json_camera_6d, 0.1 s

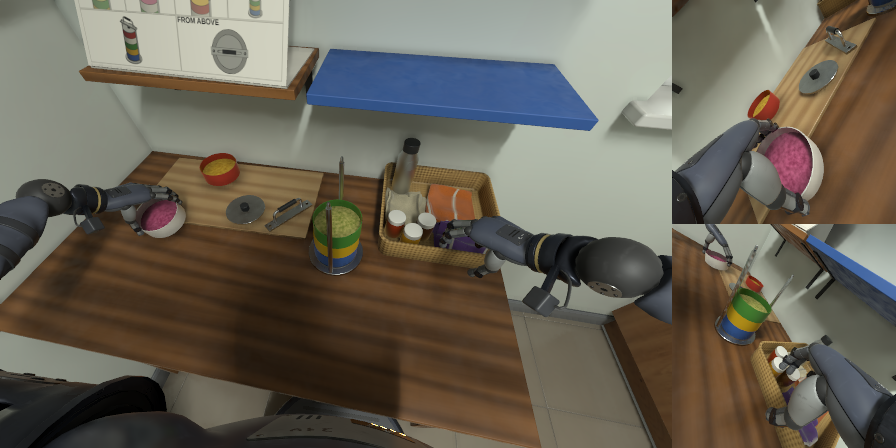R 247 63 521, -14 44 89, -54 -78 30, 59, tips 15 10 125, 24 84 126, 7 84 126, -10 40 66, -21 39 60. L -483 -20 711, 1 48 88, -61 70 -38, 96, tips 17 10 123, 21 -111 120, 3 -111 124, -13 -108 121, -28 -103 103. Base. Head 8 52. Camera 597, 0 -61 -79
{"right": {"position": [0.247, 0.063, 0.521], "rotation": [-0.828, 0.439, -0.349, -0.543, -0.783, 0.304], "gripper": 0.059, "thumb": [0.015, 0.010, 0.125], "index": [0.024, 0.084, 0.126], "middle": [0.007, 0.084, 0.126], "ring": [-0.010, 0.040, 0.066], "little": [-0.021, 0.039, 0.060]}, "left": {"position": [-0.483, -0.020, 0.711], "rotation": [0.791, 0.532, -0.302, -0.612, 0.695, -0.378], "gripper": 0.096, "thumb": [0.017, 0.010, 0.123], "index": [0.021, -0.111, 0.120], "middle": [0.003, -0.111, 0.124], "ring": [-0.013, -0.108, 0.121], "little": [-0.028, -0.103, 0.103]}, "base": [0.000, 0.000, 0.000], "head": [0.140, 0.908]}

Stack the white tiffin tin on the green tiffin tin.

{"right": {"position": [0.247, 0.064, 0.520], "rotation": [-0.828, 0.439, -0.349, -0.543, -0.783, 0.303], "gripper": 0.059, "thumb": [0.015, 0.010, 0.125], "index": [0.024, 0.084, 0.126], "middle": [0.007, 0.084, 0.126], "ring": [-0.010, 0.040, 0.067], "little": [-0.021, 0.040, 0.059]}, "left": {"position": [-0.483, -0.025, 0.706], "rotation": [0.786, 0.526, -0.325, -0.618, 0.677, -0.399], "gripper": 0.090, "thumb": [0.011, -0.018, 0.124], "index": [0.020, -0.090, 0.126], "middle": [0.005, -0.088, 0.126], "ring": [-0.011, -0.100, 0.123], "little": [-0.028, -0.104, 0.103]}, "base": [0.000, 0.000, 0.000], "head": [0.142, 0.908]}
